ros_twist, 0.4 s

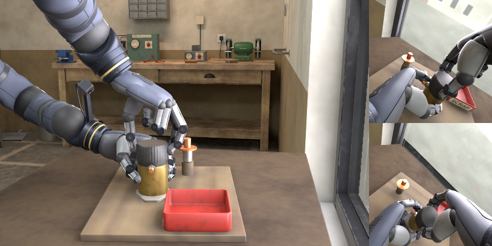R 553 -103 102, 0 0 -100, 97 -24 0, 49, tips 15 13 124, 24 76 125, 6 77 125, -10 43 56, -22 42 51. L 553 -98 47, 25 -86 -44, -96 -28 0, 44, tips 16 -13 125, 24 -72 125, 7 -72 125, -10 -41 57, -22 -41 52. Base. Camera 455 -842 294, 20 96 -20, 98 -21 -1

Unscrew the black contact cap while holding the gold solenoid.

right_twist: {linear: {x: -0.002, y: 0.002, z: 0.000}, angular: {x: 0.00, y: 0.00, z: 1.71}}
right_gripper: {position: 0.033}
right_thumb: {thumb_x: 0.000, thumb_y: 0.000, thumb_z: 0.000}
right_index: {index_x: 0.000, index_y: 0.000, index_z: 0.000}
right_middle: {middle_x: 0.000, middle_y: 0.000, middle_z: 0.000}
right_ring: {ring_x: 0.000, ring_y: 0.000, ring_z: 0.000}
right_little: {little_x: 0.000, little_y: 0.000, little_z: 0.000}
left_twist: {linear: {x: 0.000, y: -0.001, z: 0.001}, angular: {x: 0.00, y: 0.00, z: 0.00}}
left_gripper: {position: 0.029}
left_thumb: {thumb_x: 0.000, thumb_y: 0.000, thumb_z: 0.000}
left_index: {index_x: 0.000, index_y: 0.000, index_z: 0.000}
left_middle: {middle_x: 0.000, middle_y: 0.000, middle_z: 0.000}
left_ring: {ring_x: 0.000, ring_y: -0.003, ring_z: -0.003}
left_little: {little_x: 0.000, little_y: 0.000, little_z: 0.000}
cmd_vel: {linear: {x: 0.000, y: 0.000}, angular: {z: 0.000}}
